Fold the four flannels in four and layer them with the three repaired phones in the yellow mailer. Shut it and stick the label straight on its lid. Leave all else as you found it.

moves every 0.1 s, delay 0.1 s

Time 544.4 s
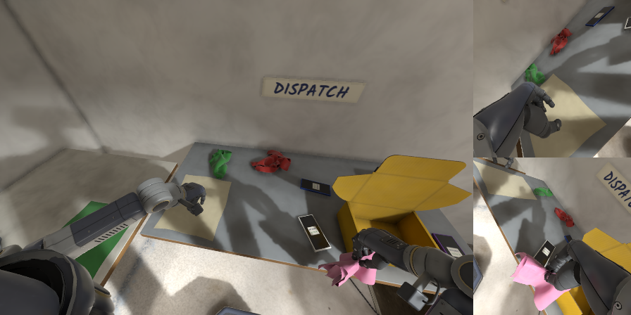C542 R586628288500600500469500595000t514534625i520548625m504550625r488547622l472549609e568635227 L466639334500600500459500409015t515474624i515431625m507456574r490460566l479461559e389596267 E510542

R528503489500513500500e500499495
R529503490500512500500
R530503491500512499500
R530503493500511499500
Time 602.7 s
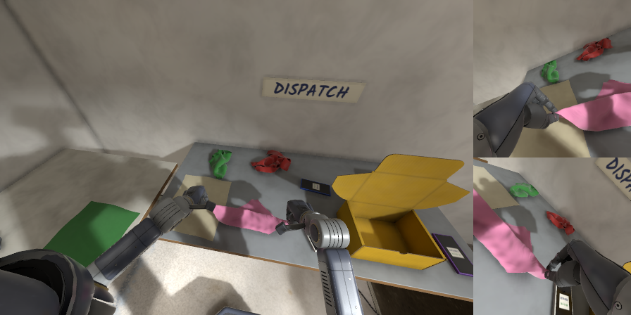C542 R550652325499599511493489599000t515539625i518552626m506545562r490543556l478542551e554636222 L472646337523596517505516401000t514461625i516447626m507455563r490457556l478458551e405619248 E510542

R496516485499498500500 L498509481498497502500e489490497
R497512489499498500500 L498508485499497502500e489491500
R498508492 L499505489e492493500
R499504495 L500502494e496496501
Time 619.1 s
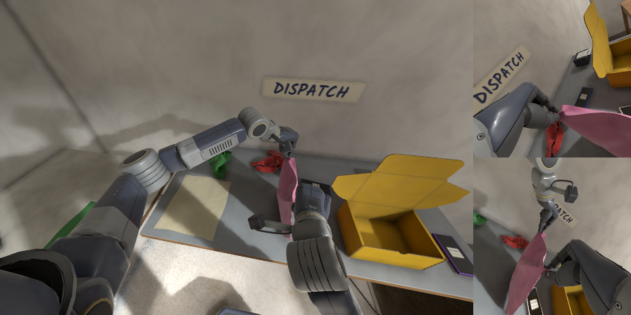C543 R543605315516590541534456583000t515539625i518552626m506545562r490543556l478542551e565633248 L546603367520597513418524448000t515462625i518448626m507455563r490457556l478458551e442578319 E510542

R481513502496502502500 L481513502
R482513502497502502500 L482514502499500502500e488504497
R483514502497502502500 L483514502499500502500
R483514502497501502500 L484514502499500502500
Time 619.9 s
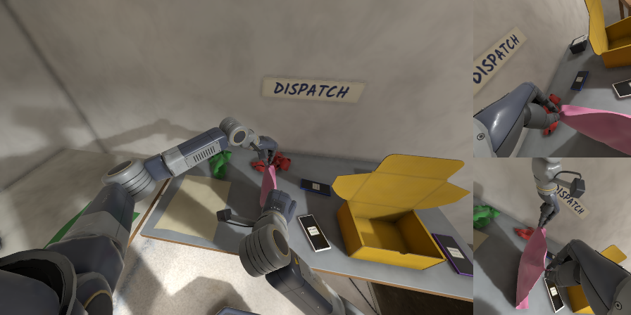C543 R528617317514594531540466585000t515539625i517552626m506545562r490543556l478542551e561632255 L531615369515599509417517447000t515462625i518448626m507455563r490457556l478458551e433584316 E510542

R482514502497501502500 L482515502499500502500
R483514503497501502500 L483515502499500502500
R482514503496502502500 L483515502499500502500
R482513502497502502500 L482515503499500502500
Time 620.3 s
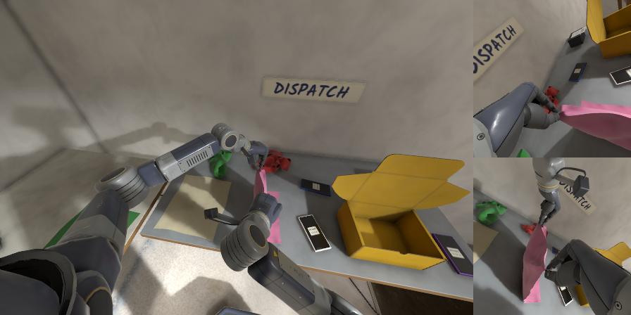C543 R520624318513596526543471585000t516539625i517552626m506545562r490543556l478542551e557631257 L523622370512599507417514447000t515462625i518448626m507455563r490457556l478458551e429587313 E510542

R482513502497501502500 L482514502499500502500
R483513502497501502500 L483513502499500502500e492502496
R486511502498501501500 L486512501499500502500
R488509501498501501500 L488510501
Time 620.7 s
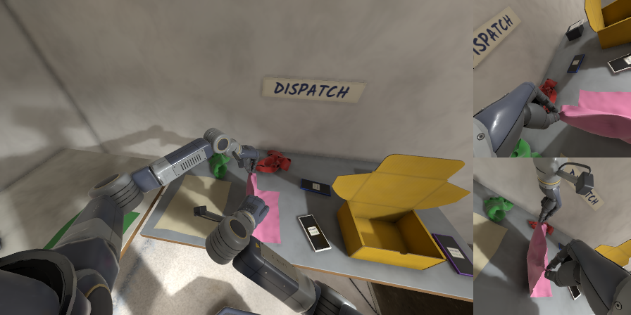C543 R512630320511597521546476586000t516539625i517552626m506545562r490543556l478542551e554630260 L515629371509599506416511446000t515462625i518448626m507455563r490457556l478458551e425590310 E510542

R491506501 L491507501
R494505500499501501500 L493505501500500501500
R497503499
hold
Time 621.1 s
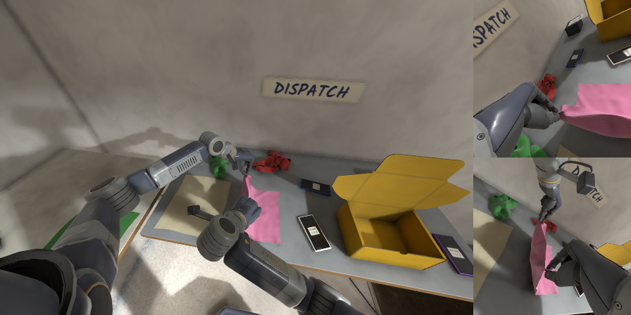C543 R507633320510598519547479585000t516539625i517552626m506545562r490543556l478542551e551629262 L510633372508600505416509446000t515462625i518448626m507455563r490457556l478458551e424591309 E510542

hold
hold
hold
R500499499
hold
hold
L501499498
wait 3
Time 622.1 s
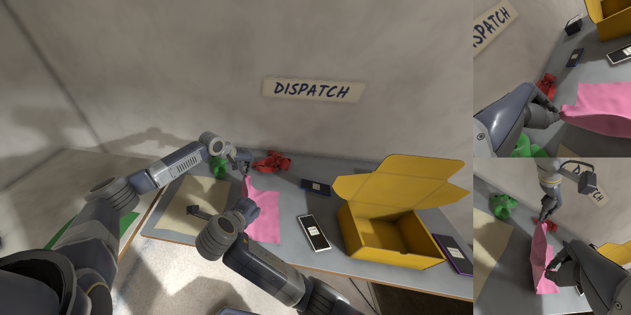C543 R507633320510598519548479585000t516539625i517552626m506545562r490543556l478542551e551629262 L510633372507600505416509446000t515462625i518448626m507455563r490457556l478458551e423591309 E510542

R503502498500499500500 L503501499
R505505498 L506504498
R508507498499498501500 L510506497499500501500
R510509497499496501500 L513508497
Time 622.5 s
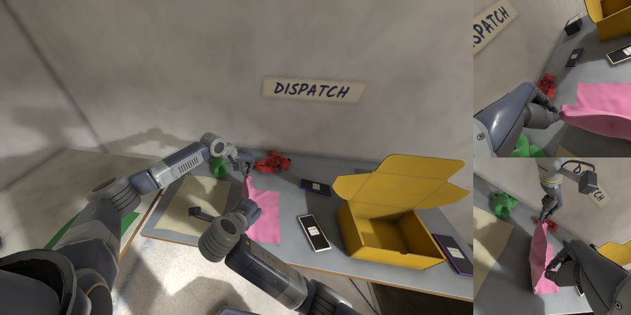C543 R508635320510598518547479586000t516539625i517552626m506545562r490543556l478542551e552629260 L512634372507600505416509446000t515462625i518448626m507455563r490457556l478458551e424591309 E510542

R513511496499496501500 L515510497499500501500
R514512496499496501500 L516511497
R514512497498496500500 L518511496500500502500
R515512497499497500500 L518511496
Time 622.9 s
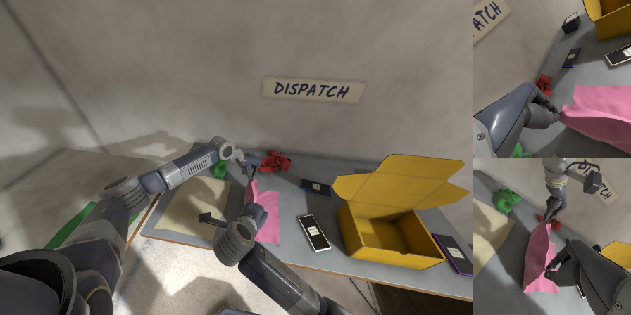C543 R514641319507598516541482590000t515539625i517552626m506545562r490543556l478542551e558633250 L519640371505600503416506446000t515462625i518448626m507455563r490457556l478458551e431593311 E510542

R516511496499498501500 L518510497499500502500e517498506
R516511496499498501500 L518510497e518497506
R516510497499498500500 L519509497499500501500
R517510496499498500500 L519510496499500502500
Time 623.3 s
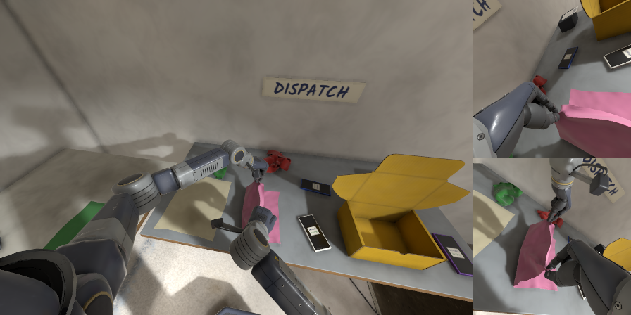C543 R521646318506599514538484591000t515539625i517552626m506545562r490543556l478542551e560636239 L527645370503600501416503446000t515462625i518448626m507455563r490457556l478458551e439592314 E510542

R517510496 L519510496
R517510497499498501500 L518509497500500501500
R517510497 L518509497
R518510496499499500500 L519510497500500501500
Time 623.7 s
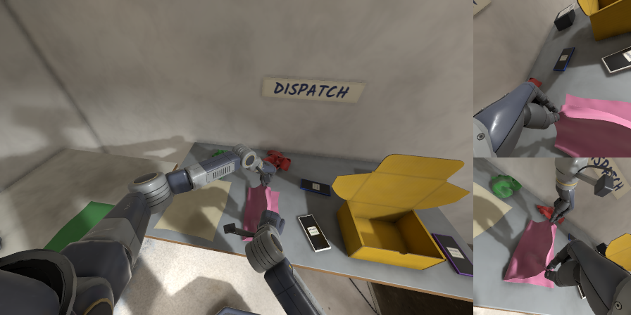C543 R528651317504599513535486593000t515539625i517552626m506545562r490543556l478542551e559636227 L535649369501600500416501446000t515462625i518448626m507455563r490457556l478458551e447593315 E510542

R518510496498499500500 L519510496
R518510497498498501500 L519510496
R515510497498498501500 L517511497
R511511497498499501500 L514512497
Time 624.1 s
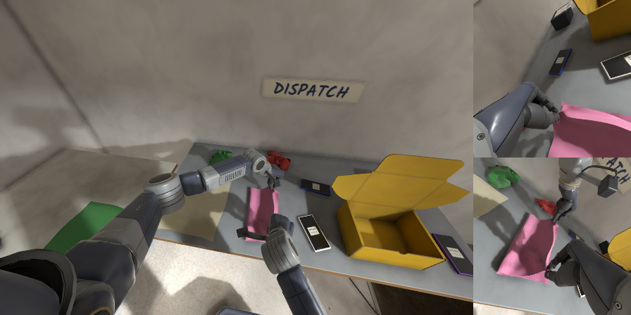C543 R536655316503599510533490594000t515539625i517552626m506545562r490543556l478542551e557636219 L543655368500600500416500446000t515461625i518448626m507455563r490457556l478458551e455594314 E510542

R507513498 L510512498
R504513498 L505513498e509502499
R501510499 L502511499
R500508499 L501507499
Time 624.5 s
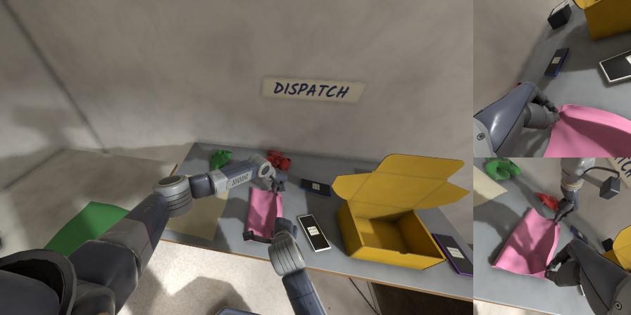C543 R538660315502600509533491594000t515539625i517552626m506545562r490543556l478542551e555635216 L546659368500600500416500446000t515462625i518448626m507455563r490457556l478458551e459594314 E510542

L500504499
R500501499
hold
hold
hold
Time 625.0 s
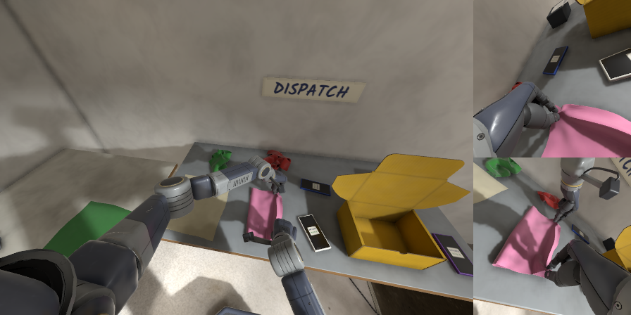C543 R538662315503600509533491594000t515539625i517552626m506545562r490543556l478542551e555635215 L547661368500600500416500446000t515462625i518448626m507455563r490457556l478458551e460595313 E510542

hold
hold
R499499500 L499499499
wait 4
R498501499 L497500499
R496502499 L495501499
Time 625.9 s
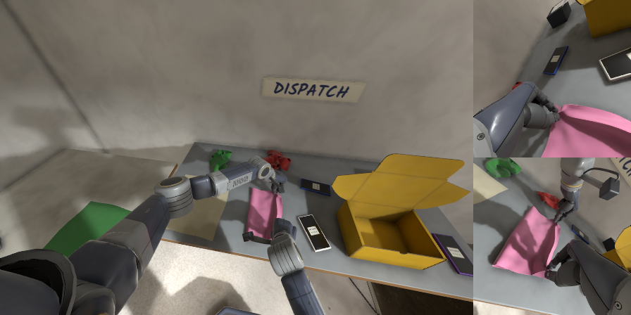C543 R538662316502600509533491594000t515539625i517552626m506545562r490543556l478542551e555635215 L546661368500600500416500446000t515461625i518448626m507455563r490457556l478458551e459595313 E510542

R496502500 L494502500
R496502500 L495502500
R497501499500499500500 L497501499
hold
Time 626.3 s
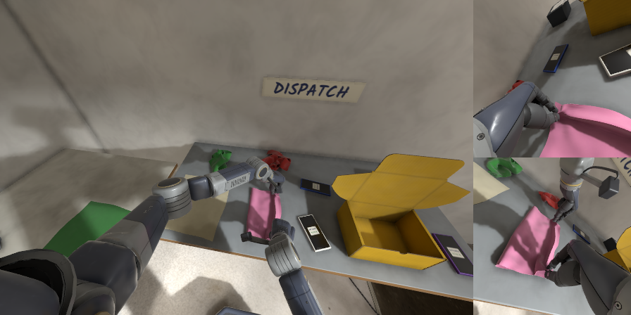C543 R536663316503600509533491594000t515539625i517552626m506545562r490543556l478542551e556635216 L544662368500600500416500446000t515461625i518448626m507455563r490457556l478458551e458596313 E510542

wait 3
Rt501511496i501489496m500500501r500500501 Lt501488496i500511496m500500501
Rt500501498i499499499m500499505r500499504l501499503 Lt500498498i498500499m500501504r500501502l500500502
Rt500490499i498513500m500498508r500497508l501497505 Lt500510499i498487500m500501506r500502507l501503505
Rt500486499i498518499m500497509r500498505l501498507 Lt501514499i498479501m500502508r500502508l501503507
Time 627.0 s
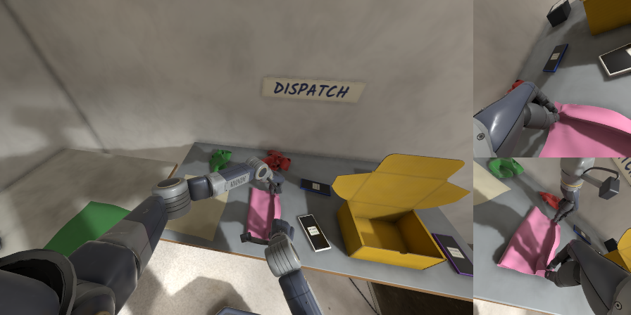C543 R536663316502600509532491594000t515537625i517552626m506544565r490542558l479541552e556635216 L544662368500600500416500446000t514463625i517448626m507456565r490458557l478458552e458596313 E510542

Rt500485500i498518500m500500507 Lt501514500i498478500m500501508l501502506
Rt500491500i499510500r500500502l500500504 Li499490499r500501504
Rt500497500i500503500m500501502l500500502 Lt500503500i500499499r500500502l500500502
Rr500500502
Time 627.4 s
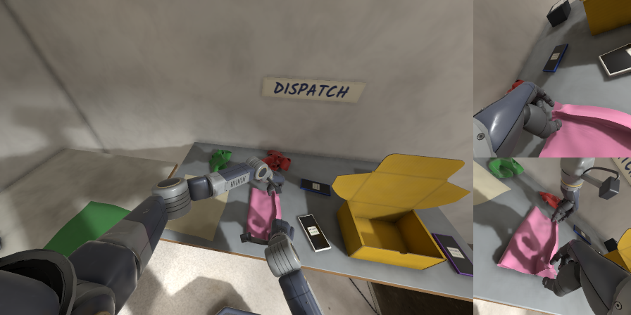C543 R536663316502600509532491594018t515524624i515570625m507543573r490541563l479539558e556635216 L544662368500600500416500446019t515476625i515427626m507457573r490459565l479461558e458596313 E510542

Rr500500502 Lr500500501
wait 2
R500499500r500500501
L500498499
R500499499
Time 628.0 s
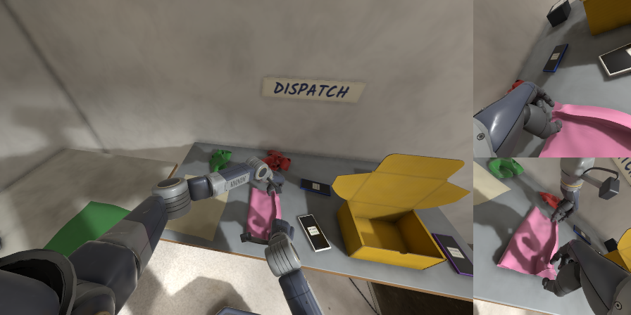C543 R536663316502600509532491594019t515523624i515570625m507543574r490540566l479539559e556635216 L544662368500600500416500446019t515477624i515429626m507457574r490460566l478461559e458596313 E510542

hold
R500498499 L499499499
hold
hold
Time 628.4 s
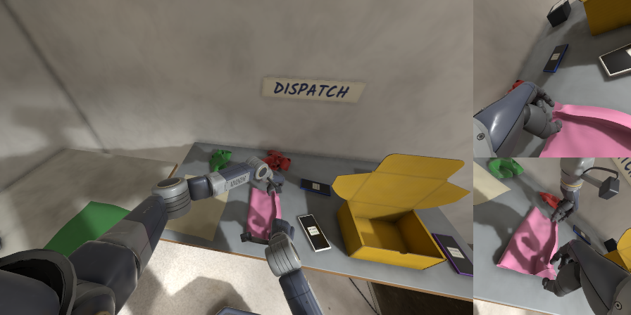C543 R536662316502600509532491594019t515523624i515570625m507543574r490540566l479539559e556635216 L544662368500600500416500446019t515477624i515429626m507457574r490460566l478461559e458596313 E510542

L500499499
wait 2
R500493499 L499494498
R501485499 L497488498
R502481498500499500500 L495484498
R503480498500497500500 L494481497
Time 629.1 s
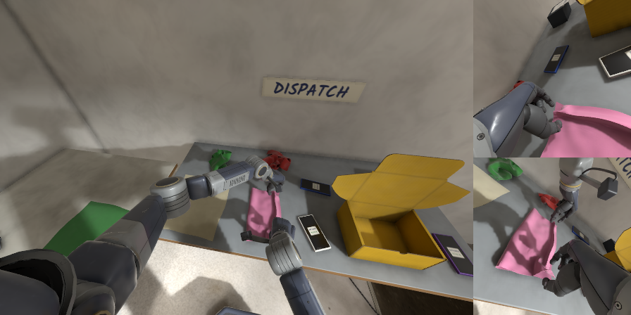C543 R537658316502600509532491594019t515523624i515570625m507543574r490540566l479539559e556636218 L544659368500600500416500446018t515477624i515429626m507457574r490460566l478461559e456595314 E510542

R504482500499494500500 L492482496500498500500
R505485501498490500500 L489485495500496500500
R506488503498488500500 L488488495500496500500e484495502
R506489505499488500500 L486489495500496500500
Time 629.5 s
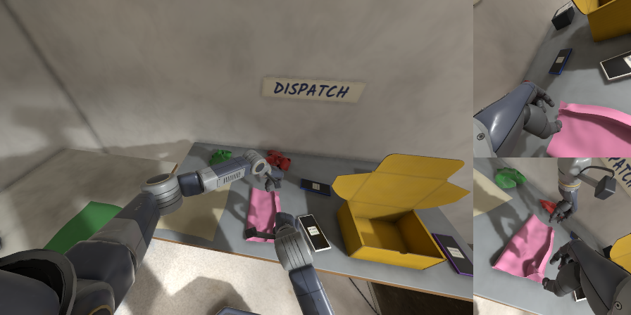C543 R539651316501600507521493598019t515523624i515570625m507543574r490540566l479539559e556636220 L540652367500600501418500443018t515477624i515429626m507457574r490460566l478461559e449593315 E510542

R506490506499488500500 L484489494500495500500
R506491508498488500500 L481490494500495500500
R507492509498488500500 L479491493499495500500
R507493511498488500500 L478492493499495500500
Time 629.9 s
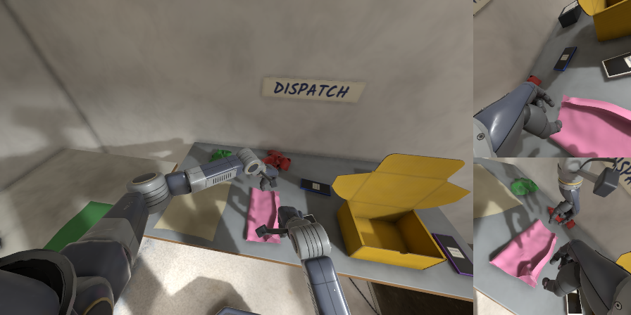C543 R541647319501600505505495600019t515523624i515570625m507543574r490540566l479539559e557636225 L534648365500600501422501438018t515477624i515429626m507457574r490460566l478461559e442593314 E510542

R508495513498488500500 L476493492500496500500
R508496513498488500500 L474494492500496500500e476500493
R508496514499488500500 L473496492500495501500e476500492
R507497514499489500500 L474497492500496501500e478502491
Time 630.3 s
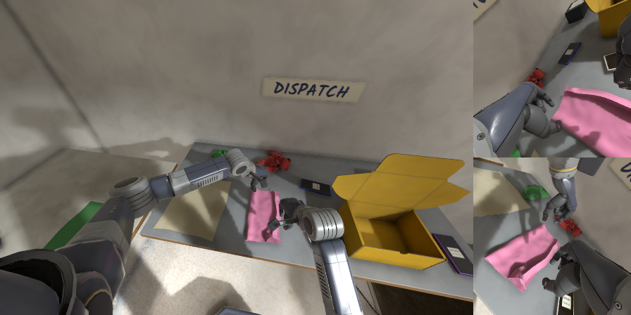C543 R544645325500600502486498599019t515523624i515570625m507543574r490540566l479539559e560636234 L523645362501600500426501432018t515477624i515429626m507457574r490460566l478461559e432594311 E510542

R506499511499492500500 L478499493499497500500e482503492
R505499508500495500500 L484499495500498500500
R503499504500497500500 L492499497500499500500
L498499498
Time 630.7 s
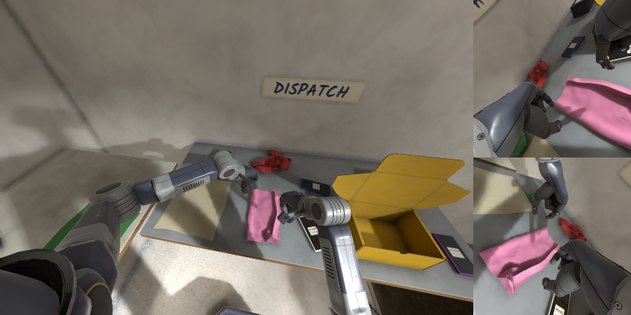C543 R547644330500600501473499596019t515523624i515570625m507543574r490540566l479539559e563635241 L514644359500600500430501429018t515477624i515429626m507457574r490460566l478461559e424595307 E510542

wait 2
L500499499
hold
R499500500500501501500t500499500i500501500 L500500498500499500500t500501500i500499500
R499501503500501502500 L501501496499497499500
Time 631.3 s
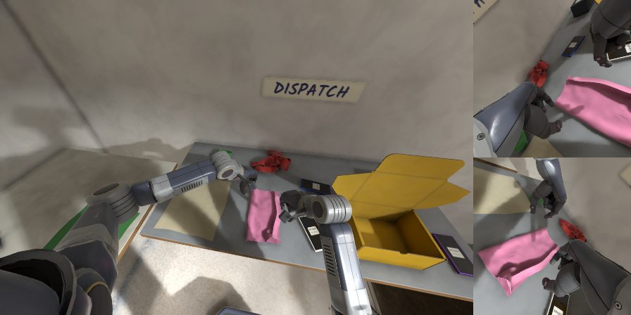C543 R547644330500600501472499596019t515523624i515570625m507543574r490540566l479539559e564635241 L513644359500600500430500429018t515477624i515429626m507457574r490460566l478461559e423595307 E510542

R499503506500502503500 L501502492499495497500
R499504509500504505500 L501504490499493495500
R499505510501505506500 L502506489498492495500
R499507510501505506500 L502507488498492495500
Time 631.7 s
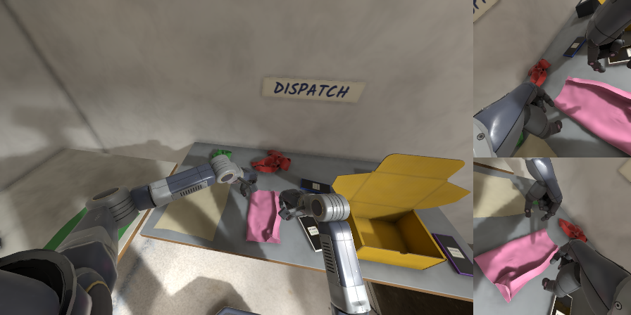C543 R547646333495600500476499597020t515522624i515571625m507543574r490540566l479539559e564635242 L514645356505600499435502424020t515478624i515428626m507457574r490460566l478461559e422598305 E510542

R499508509500505506500 L502508489498491494500
R499508508501505506500 L502508490498491494500
R498509507501505506500 L503509490498491494500
R498511506501505506500 L503510491498491494500
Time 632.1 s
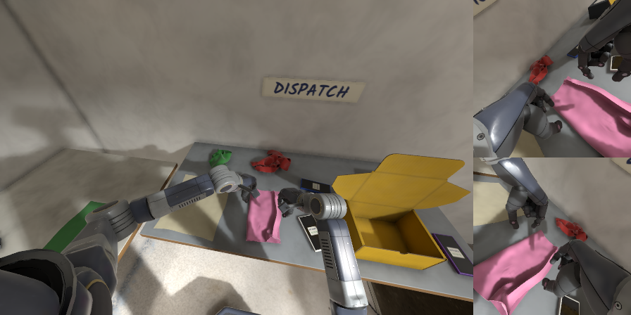C543 R546650338485599502485496599020t515522624i515571625m507543574r490540566l479539559e564635242 L515649351515599497448505415020t515478624i515428626m507457574r490460566l478461559e422607298 E510542

R498511506501505506500 L502511492498491495500e501513487
R498511504500505506500 L502511493498491495500
R498511503500504505500 L503512494498493495500
R497513502501502503500 L503513494499496497500
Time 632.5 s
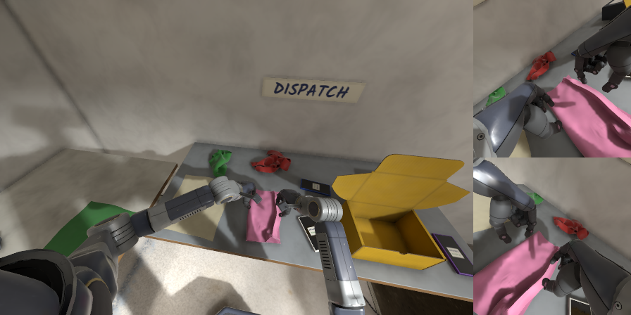C543 R544654341477597503492495600020t515522624i515571625m507543574r490540566l479539559e563635241 L516654349523597496459506409020t515478624i515428626m507457574r490460566l478461559e422612293 E510542

R497513502 L502513495500498499500
R498513501 L503514496
R498513501500500500500 L503513497
R498510500 L502510497
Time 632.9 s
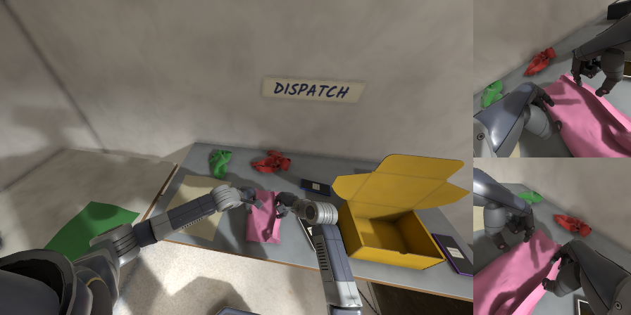C543 R543660342474597504494494600020t515522624i515571625m507543574r490540566l479539559e562635240 L518660347526597496463506407020t515478624i515428626m507457574r490460566l478461559e424616289 E510542

R499506499 L501505498
hold
hold
hold
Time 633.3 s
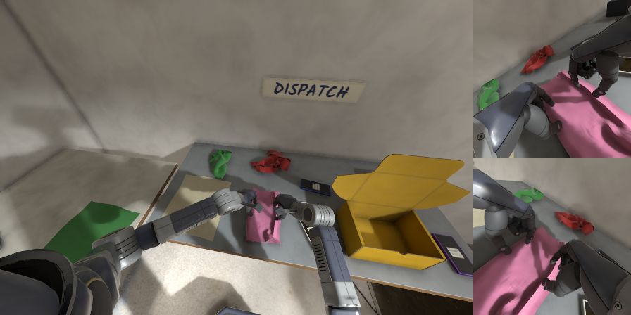C543 R543663342474597504494494600020t515522624i515571625m507543574r490540566l479539559e562636239 L518663346526597496463506407020t515478624i515428626m507457574r490460566l478461559e425618288 E510542

hold
R500503499 L500503499
R500506499 L500506499
R499507499 L500507499
R500507499 L500507499
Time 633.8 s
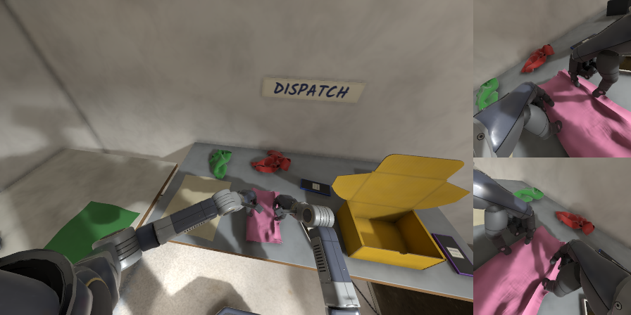C543 R543665342474597504494494600020t515522624i515571625m507543574r490540566l479539559e562636239 L518665346525597496463506407020t515478624i515428626m507457574r490460566l478461559e425618288 E510542

R500504499
hold
L500501500
hold
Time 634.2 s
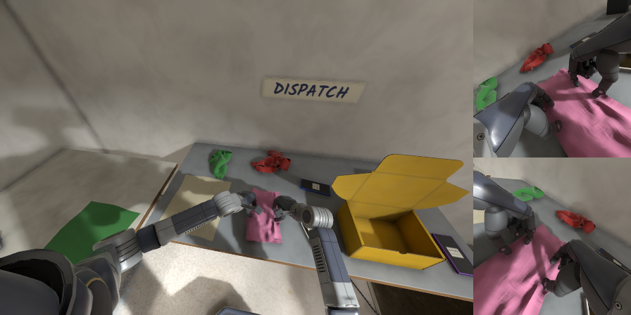C542 R543666343474597505494494600020t516523624i515571625m507543574r490540566l479539559e562636239 L518666347526597496463506407019t515477624i515428626m507457574r490460566l478461559e425619287 E510542

L500501500499500500500e499497504
R500502500496500500500t499500500 L500501500496500501500e500493510
R500502501493500500500 L500501500494501502500t499501500
hold
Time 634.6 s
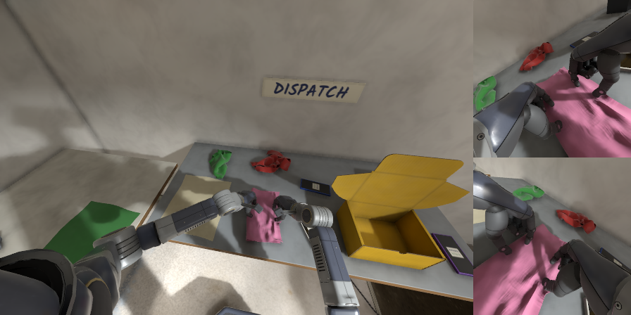C542 R543666343474597502494496600019t516523624i515571625m507543574r490540566l479539559e562635240 L518666347525597493463503407019t516477624i515428626m507457574r490460566l478461559e425617290 E510542

L500499500
R499501498500499500500
Rt498500501 L500500499500500500500
R500501499 L500500499
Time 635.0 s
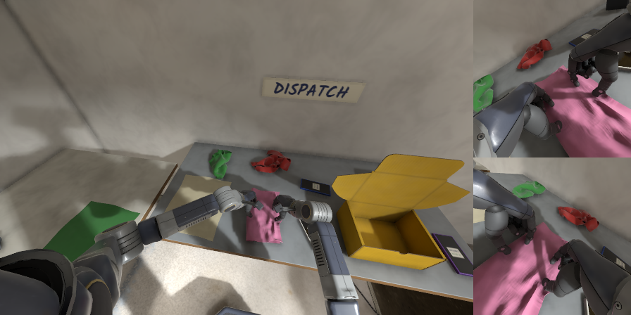C542 R543666343474597498493500600020t515522624i515571625m507543574r490540566l479539559e563635242 L518666347524597490462500407020t515478624i515429626m507457574r490460566l478461559e426616291 E510542

Ri499501501
Rt499499500
hold
L501500499t500499500
Ri500500499 Li499501500
hold
